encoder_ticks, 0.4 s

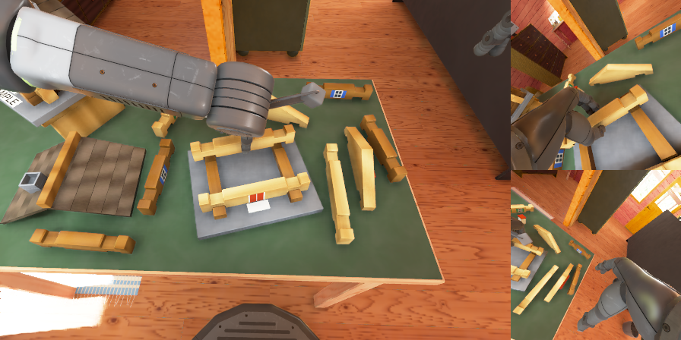R joints 141 68 -82 126 -83 98 -122, 386 -263 296, 0 0 -100, 100 0 0, 96, tips 15 -12 123, 24 105 124, 6 106 125, -10 40 67, -22 39 60. L joints 118 19 -109 114 65 -84 113, 492 34 64, 0 0 -100, -97 -26 0, 18, tips 16 -29 124, 24 -63 126, 6 -63 125, -10 -43 56, -22 -42 51. Torso joints 170. Base. Camera 162 0 457, 55 2 -83, 2 -100 -1
3648,2826,1111,3480,1107,3162,661,96,15,-12,123,24,105,124,6,106,125,-10,40,67,-22,39,60,3391,2267,811,3340,2783,1093,3329,18,16,-29,124,24,-63,126,6,-63,125,-10,-43,56,-22,-42,51,170,0,0,2048

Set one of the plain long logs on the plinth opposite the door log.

3648,2826,1111,3480,1107,3162,661,96,15,-12,123,23,106,124,6,106,125,-10,41,66,-22,39,60,3373,2265,796,3342,2749,1097,3346,4,16,-41,121,23,-56,124,6,-57,123,-10,-43,56,-21,-42,51,170,0,0,2048
